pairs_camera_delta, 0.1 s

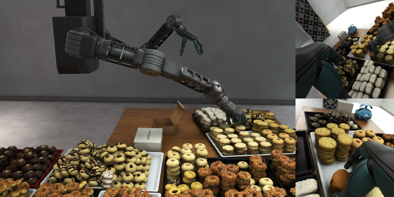R 445 127 1528, 20 83 52, 82 15 -56, 38, tips 15 10 125, 15 83 125, 6 43 75, -10 40 66. L 244 -259 1751, 4 99 11, -83 -2 55, 96, tips 15 12 123, 21 -106 124, 4 -106 125, -13 -107 122. Base. Camera 1377, -1 -96 -27

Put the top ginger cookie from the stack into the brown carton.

R: position x=+0 y=+0 z=+0 rotation rx=+0.1 ry=+0.0 rz=+0.0 grip=-5 thumb thumb_x=+0 thumb_y=+5 thumb_z=+0 index index_x=+0 index_y=-5 index_z=+0 middle middle_x=+0 middle_y=+0 middle_z=+0 ring ring_x=+0 ring_y=+0 ring_z=+0 | L: position x=+0 y=+0 z=+0
